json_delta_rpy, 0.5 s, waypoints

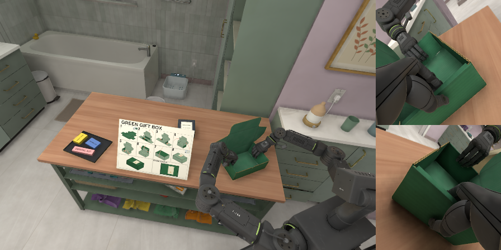R 557 -130 33, 0 7 -100, -2 100 7, 16, tips 14 30 103, 17 59 105, 4 59 105, -10 60 101, -23 57 92. L 542 94 70, -1 -7 -100, 6 100 -7, 4, tips 12 -25 104, 17 -42 105, 3 -41 104, -11 -41 103, -24 -40 92. Base. Camera 10 671 1074, 64 -32 -70, -38 -92 8

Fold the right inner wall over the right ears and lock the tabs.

{"right": {"position": {"x": 0.6, "y": -1.5, "z": -2.7}, "rotation": {"roll": 0.0, "pitch": 0.0, "yaw": -0.1}, "grip": 0.00, "thumb": {"thumb_x": -0.1, "thumb_y": 21.3, "thumb_z": -9.3}, "index": {"index_x": 0.3, "index_y": -16.9, "index_z": -5.2}, "middle": {"middle_x": 0.4, "middle_y": -11.8, "middle_z": -4.2}, "ring": {"ring_x": 0.0, "ring_y": -4.2, "ring_z": 0.1}, "little": {"little_x": 0.5, "little_y": -4.1, "little_z": -0.9}}, "left": {"position": {"x": 0.3, "y": 0.4, "z": -0.7}, "rotation": {"roll": 0.0, "pitch": 0.0, "yaw": 0.1}, "grip": 0.00, "thumb": {"thumb_x": 0.8, "thumb_y": -33.5, "thumb_z": -15.9}, "index": {"index_x": -1.9, "index_y": 22.5, "index_z": -12.5}, "middle": {"middle_x": 1.4, "middle_y": 5.2, "middle_z": -3.1}, "ring": {"ring_x": 0.7, "ring_y": 2.6, "ring_z": -1.1}, "little": {"little_x": 2.1, "little_y": 1.1, "little_z": -0.2}}, "base": {"forward": 0.2, "left": -0.2, "turn_left": -0.1}}
